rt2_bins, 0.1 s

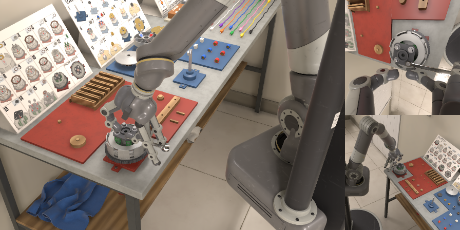R 422 313 123, 32 22 -92, -78 -50 -38, 15, tips 0 -20 158, 30 124 157, 0 18 160, -30 124 157. Base. Camera -366 689 862, 65 -45 -61, -57 -82 1

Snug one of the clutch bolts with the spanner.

0 129 128 128 128 129 108 230 128 128 128 128 128 128 128 128 128 128 128 128 128 128 128
